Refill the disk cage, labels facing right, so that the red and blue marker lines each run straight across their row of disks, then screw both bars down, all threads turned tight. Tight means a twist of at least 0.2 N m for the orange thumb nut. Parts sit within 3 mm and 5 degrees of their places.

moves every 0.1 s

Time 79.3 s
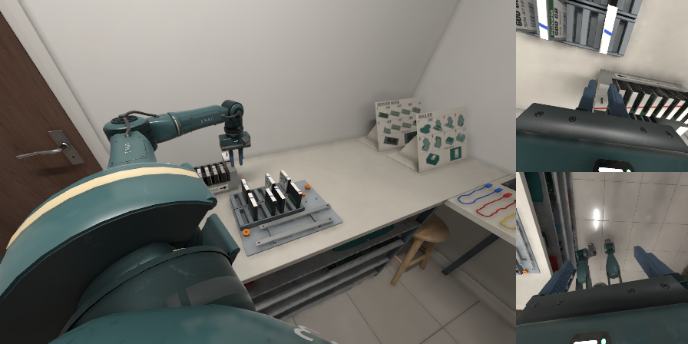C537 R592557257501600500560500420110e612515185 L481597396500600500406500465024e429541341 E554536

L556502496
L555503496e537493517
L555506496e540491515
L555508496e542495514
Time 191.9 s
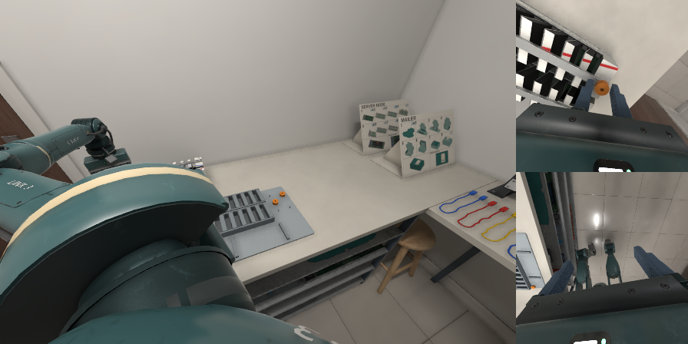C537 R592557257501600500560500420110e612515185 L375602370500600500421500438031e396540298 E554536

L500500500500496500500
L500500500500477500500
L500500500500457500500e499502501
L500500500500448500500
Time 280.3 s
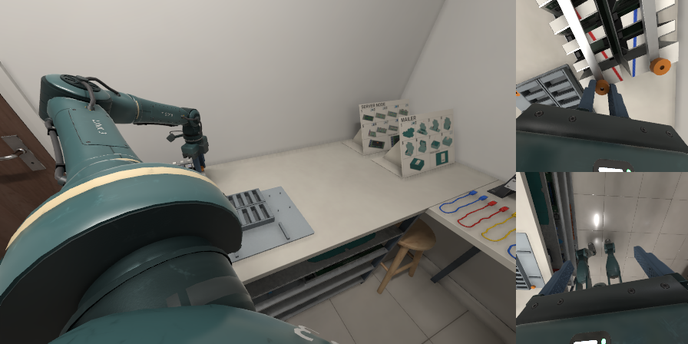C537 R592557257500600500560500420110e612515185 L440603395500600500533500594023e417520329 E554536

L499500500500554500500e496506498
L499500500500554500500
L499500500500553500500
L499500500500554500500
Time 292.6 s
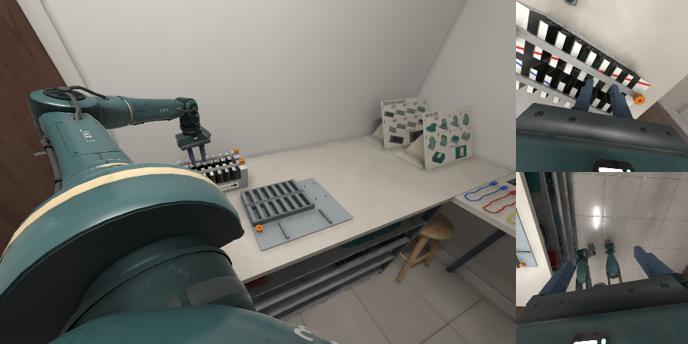C537 R592557257501600500560500420110e612515185 L440595395500600499422500437031e413525326 E554536

L513500488500502500500
L524500479500504500500
L533500471500505500500
L539500466500506500500
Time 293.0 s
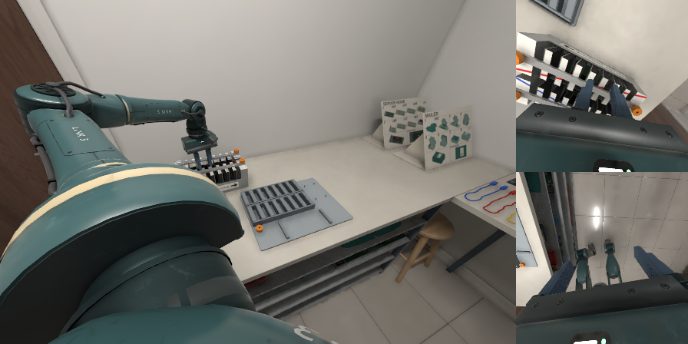C537 R592557257501600500560500420110e612515185 L450595387500600500419500441031e412522324 E554536

L541500465500507500500
L541503465500507500500
L541507465500507500500e501506504
L539513466500506500500e505509509
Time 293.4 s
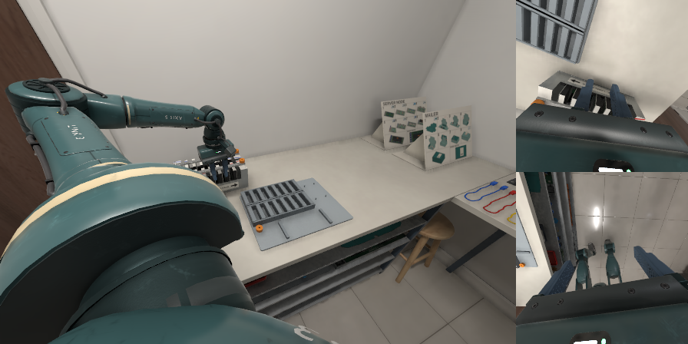C537 R592557257501600500560500420110e612515185 L467596372500600500413500450031e412522324 E554536

L538518467500506500500e508511513
L537524468499506500500
L536527469499506499500
L534530470500506499500
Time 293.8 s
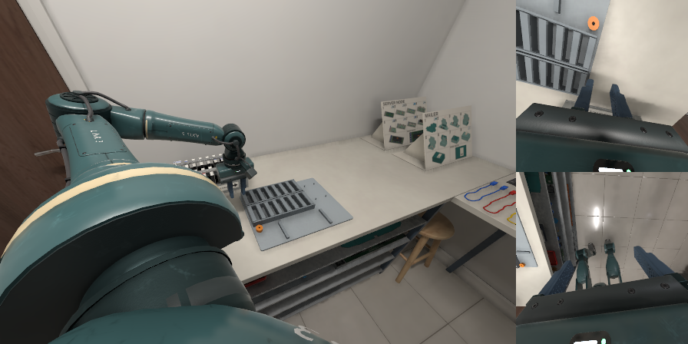C537 R592557257501600500560500420110e612515185 L484606358500600500409500458031e417528331 E554536

L533532471500506500500
L531531473500505500500
L529529475500504500500
L522522481500504500500
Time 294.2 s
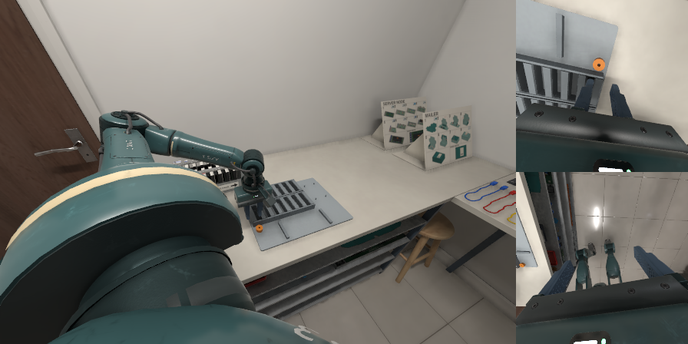C537 R592557257501600500560500420110e612515185 L496618347500600500406500465031e426540340 E554536

L514514488
L506506494
L502502498
hold
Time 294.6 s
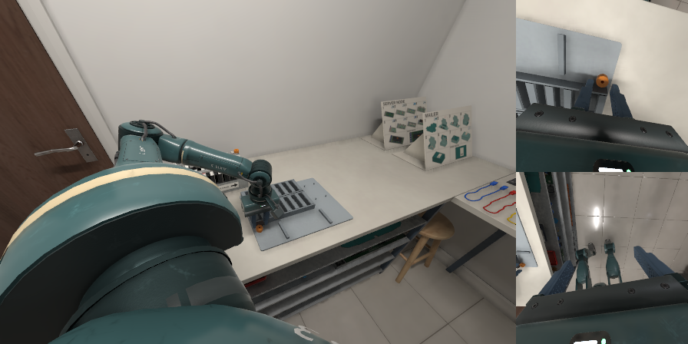C537 R592557257501600500560500420110e612515185 L501623342500600500406500467031e430545342 E554536

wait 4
L500500501
hold
hold
hold
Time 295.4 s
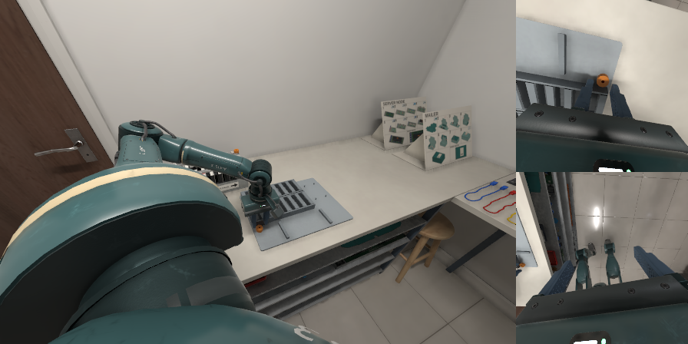C537 R592557257501600500560500420110e612515185 L501623342500600500406500467031e430545342 E554536

L500500500500503500500
L500502500500505500500
L500504499500509500500
L500506499500512500500
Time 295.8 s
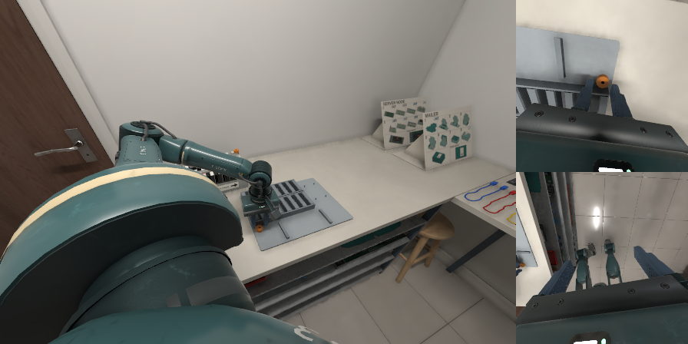C537 R592557257501600500560500420110e612515185 L501624342500600500403500477031e430545342 E554536

L499507499500510500500
L499508499499507500500
L500511500
L500512500500501500469
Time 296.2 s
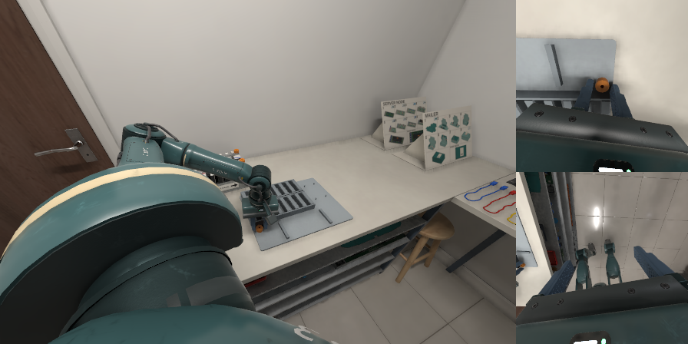C537 R592557257501600500560500420110e612515185 L501628342500600500401500486030e430546342 E554536

L500508499
hold
hold
L500500500
L500493500
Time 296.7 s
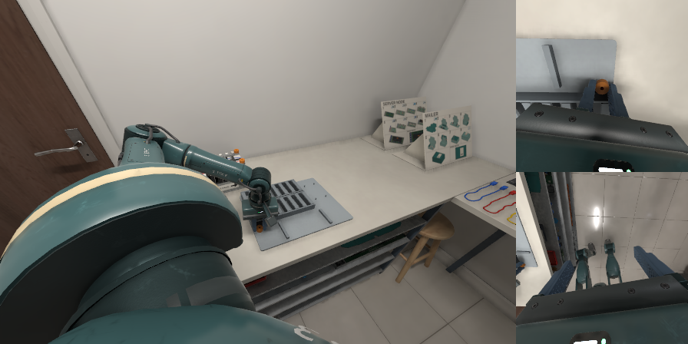C537 R592557257501600500560500420110e612515185 L501629342500600500401500486023e431547342 E554536

L500482500
L498466501500496500500
L494454504500490500500
L487451509500477500500
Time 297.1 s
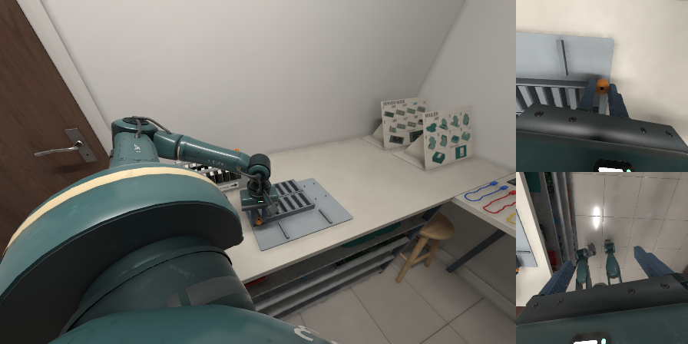C537 R592557257500600500560500420110e612515185 L500619342500600500402500481023e427541340 E554536

L480456514500465500500
L476465517500458500500
L474476519500456500500e481480481
L474483519500455500500e482484481
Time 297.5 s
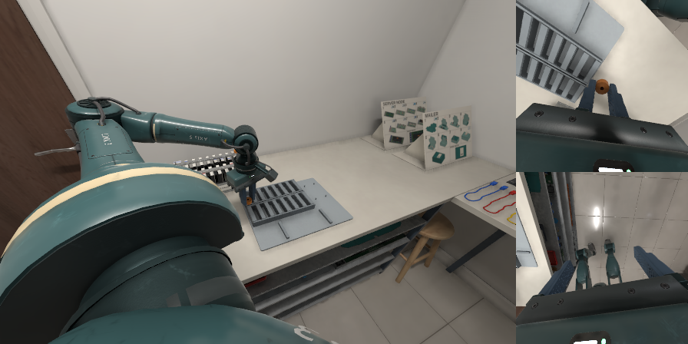C537 R592557257500600500560500420110e612515185 L490600350500600500431500428023e418530332 E554536

L474487519500454500500
L474491519500454500500
L474493519500454500500
L473495519500454500500
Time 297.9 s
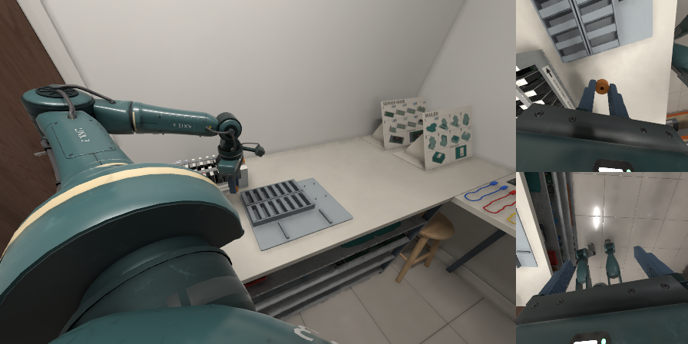C537 R592557257500600500560500420110e612515185 L479596358500600500494500400023e413523325 E554536

L474497519500455500500
L474498519500454500500e494493490
L474499519500455500500e495496492
L474499519501455500500
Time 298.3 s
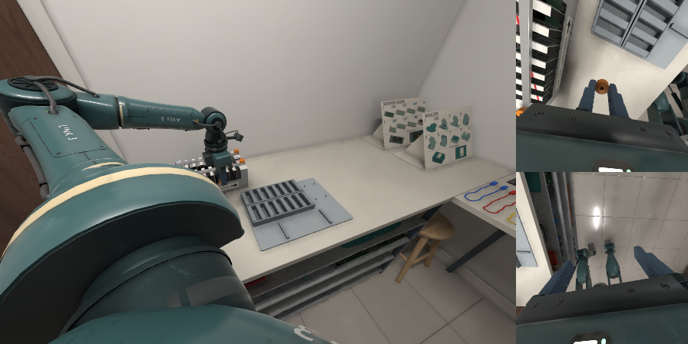C537 R592557257501600500560500420110e612515185 L467595366501600500558499419023e410520320 E554536

L474500519501454501500
L474500519500454501500
L474500519500454500500
L473500519500455500500
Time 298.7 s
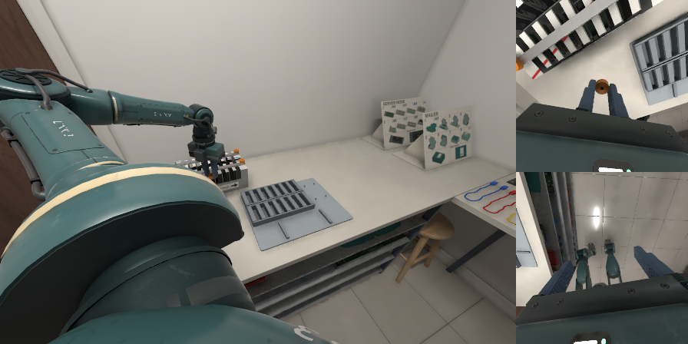C537 R592557257501600500560500420110e612515185 L457595373500600500594500466023e410517319 E554536

L473500519500454500500e500499499
L474500519501454500500e500502501
L475500519501454500500e501501502
L475499519500455500500e504498504
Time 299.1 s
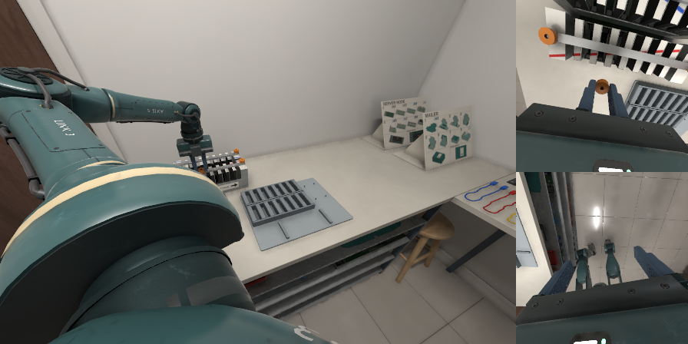C537 R592557257501600500560500420110e612515185 L444595383500600500591500542023e410517319 E554536

L474500519500454500500e505499506
L474500519500454500500e504501506
L473500519500454500500
L474500518500455500500
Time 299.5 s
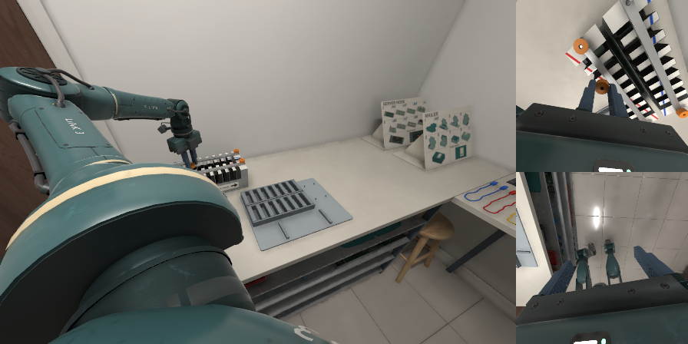C537 R592557257501600500560500420110e612515185 L433595391501600500542500591023e413517322 E554536

L474500519500455501500
L474499519500454501500
L474500519501454500500
L474500519501455500500e507512512
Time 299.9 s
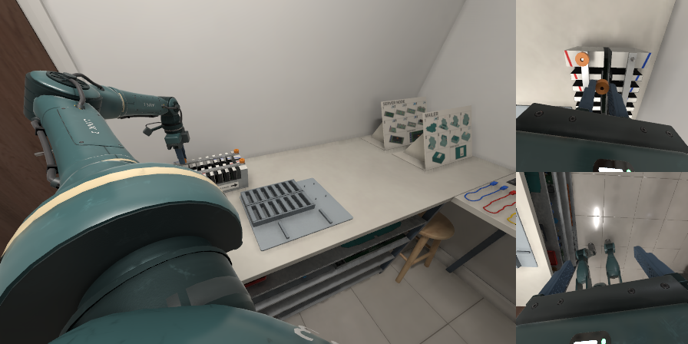C537 R592557257501600500560500420110e612515185 L421595399500600500474500597023e416519327 E554536

L475500519500456500500e508518514
L476501518500457500500
L477504516500460500500
L483507512500471501500
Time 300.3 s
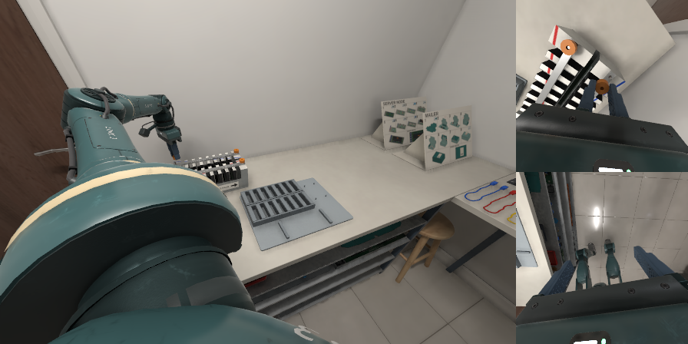C537 R592557257501600500560500420110e612515185 L410595407501600500421501562023e420527333 E554536

L491509507501484501500
L496506503501493500500
hold
L501500500500500500500
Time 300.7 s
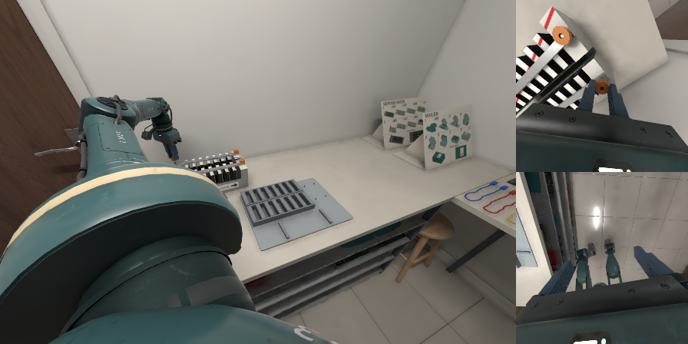C537 R592557257501600500560500420110e612515185 L408598409500600500413500549023e422530335 E554536

hold
L500500500
hold
L500502500
L500503500
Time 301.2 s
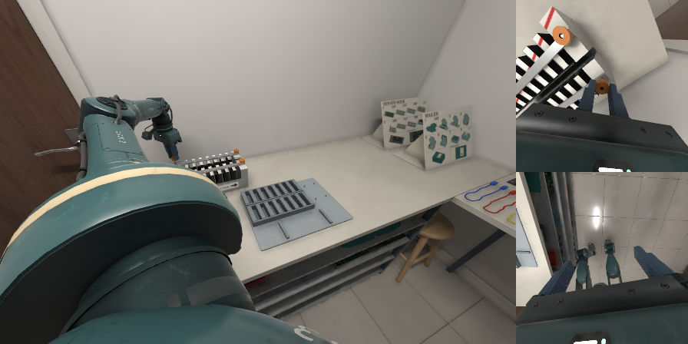C537 R592557257501600500560500420110e612515185 L408598408500600500413500549023e422530335 E554536

L500504500
L499503500500501500500
L500503500500506500500
L500503499500511500500
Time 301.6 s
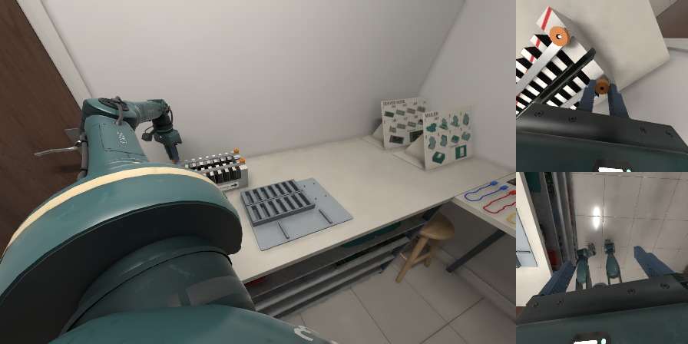C537 R592557257501600500560500420110e612515185 L408600409500600500415500552023e422531336 E554536

L500504499499515500500
L500505500499515500500
L500504501500505500500
L500501500501494500500
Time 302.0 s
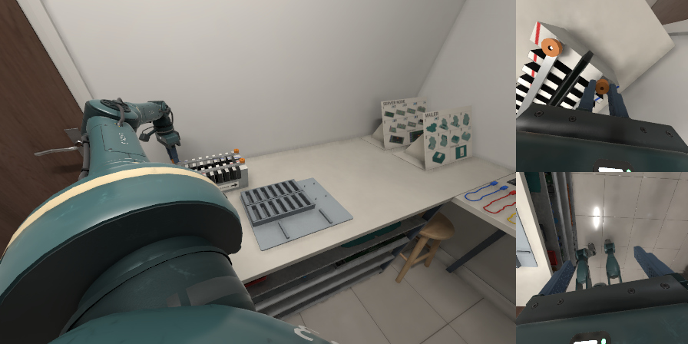C537 R592557257501600500560500420110e612515185 L408601408500600499424501565023e422532336 E554536

L500501500500493500500
L500501500500497500500
hold
hold
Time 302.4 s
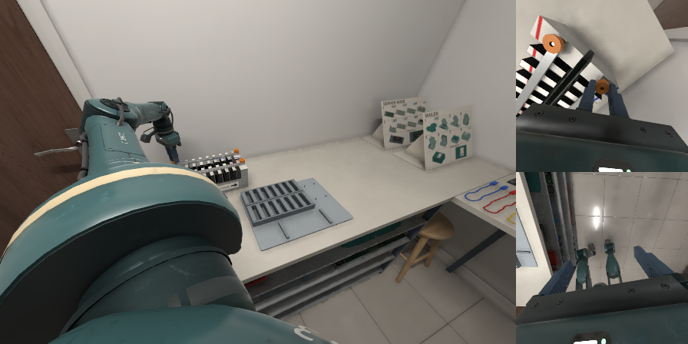C537 R592557257501600500560500420110e612515185 L408601408500600500420500560023e422531336 E554536

L500502500500492500500
L500505500500490500500
L500504499500512500500
L500503500500538500500
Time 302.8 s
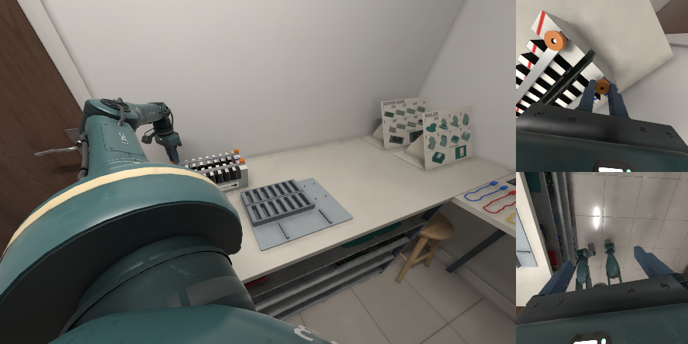C537 R592557257501600500560500420110e612515185 L408602408500600500420500560023e422531336 E554536

L500503500499551501500
L500503500500554501500
L500503500500555500500
L500503500500554501500
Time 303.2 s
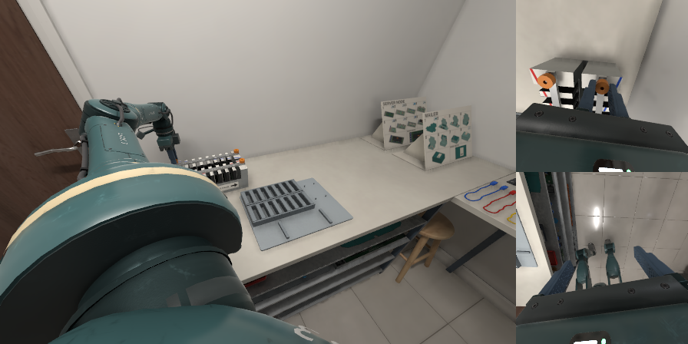C537 R592557257500600500560500420110e612515185 L408602408501600500485500599023e422532336 E554536

L499503500500555501500
L499503500499554500500
L499503500499554501500
L500503500500555501500
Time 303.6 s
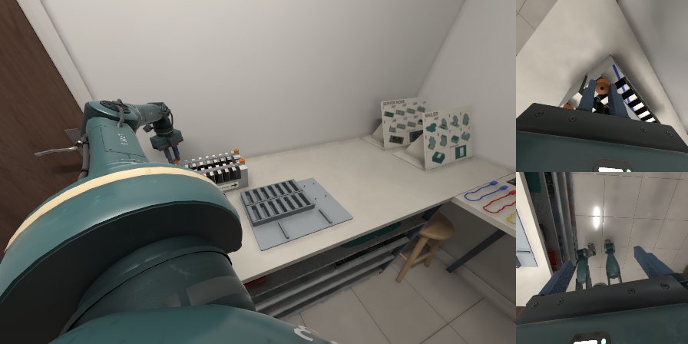C537 R592557257500600500560500420110e612515185 L408602408501600500552500586023e422532336 E554536

L499503500500555501500
L499503500500555501500
L499503500499554501500
L499503500499554501500
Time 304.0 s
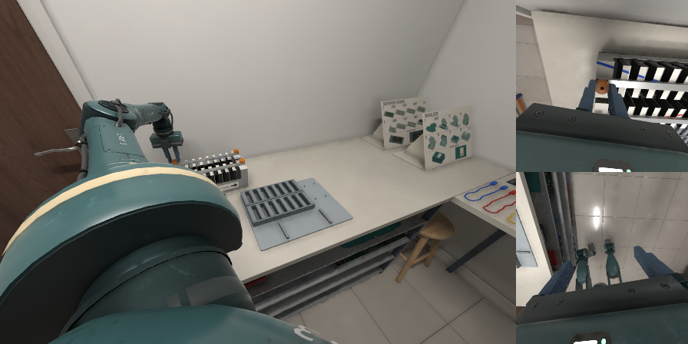C537 R592557257500600500560500420110e612515185 L408602408500600500599500513023e421532336 E554536

L500503500500555501500e497504499
L500503500500554500500
L500503500499555500500
L499503500500554501500
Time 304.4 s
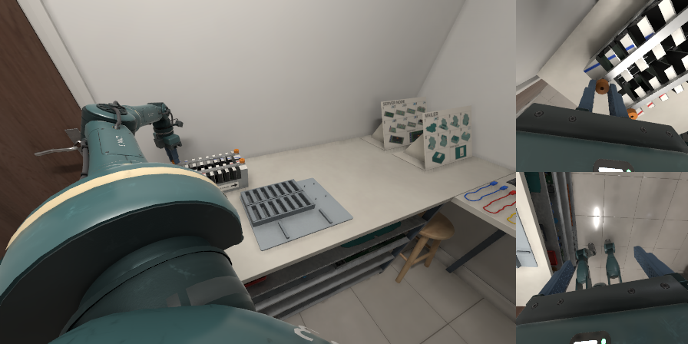C537 R592557257501600500560500420110e612515185 L408602408500600500578500437023e421534335 E554536

L500503500500554501500
L500503500500554501500
L500503500499554501500
L500503500499555501500
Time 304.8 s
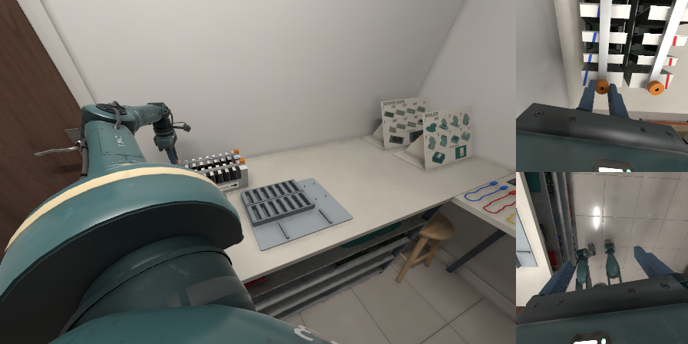C537 R592557257501600500560500420110e612515185 L408602408500600500509500400023e421534335 E554536

L500503500500554500500
L500503499500555500500
L500503499499554501500
L500503499499551501500
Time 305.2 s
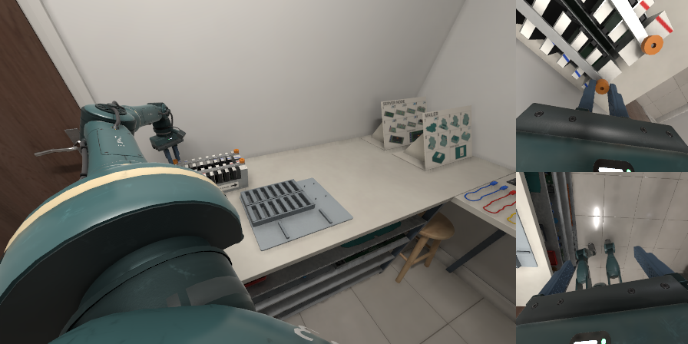C537 R592557257500600500560500420110e612515185 L408602408500600500443500418023e421534335 E554536

L500503499499532500500
L500503499499513500510
L500503499499503500508
hold
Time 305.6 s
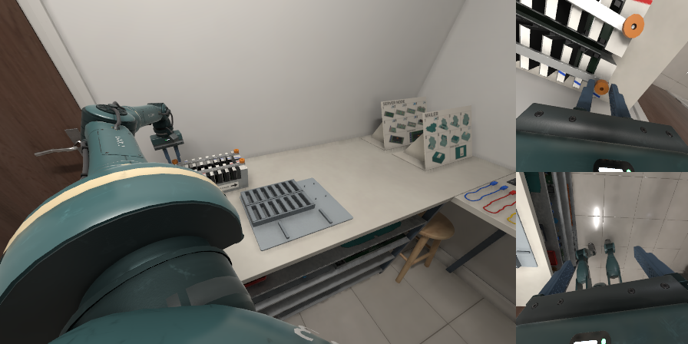C537 R592557257501600500560500420110e612515185 L408602408500600500416500445031e421534335 E554536

hold
L500500500500497500500
L500500500500478500500
L500500500500457500500
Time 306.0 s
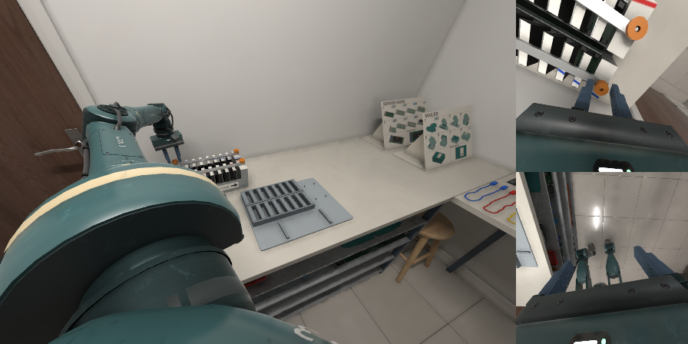C537 R592557257501600500560500420110e612515185 L408603408500600500419500441031e421534335 E554536

L500500500500448500500
L500500500500446500500
L500500500500446500500e499501499
L500500500500446500500
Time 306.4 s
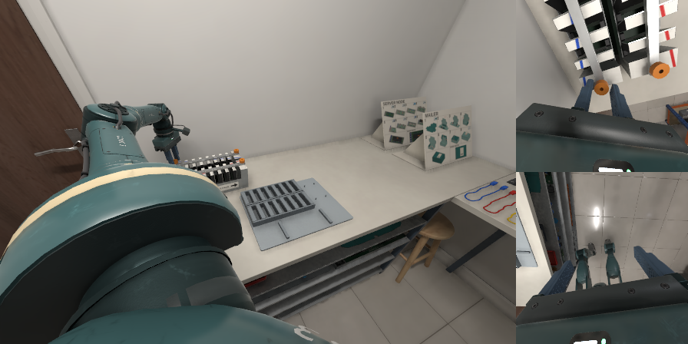C537 R592557257501600500560500420110e612514185 L408603408500600500484500401031e421534335 E554536

L500500501500447500500
L500500500500447500500
L500500500500446500500
L500499500500446500500
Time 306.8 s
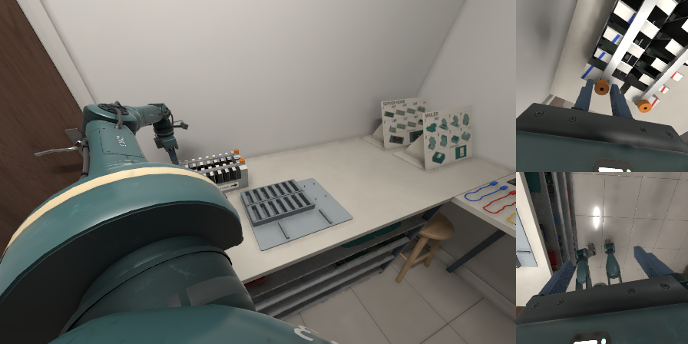C537 R592557257501600500560500420110e612515185 L408603408500600500568500426031e421533335 E554536

L500500500500447500500
L500500500500447500500
L500500500500446500500
L500500500500446500500e499501499
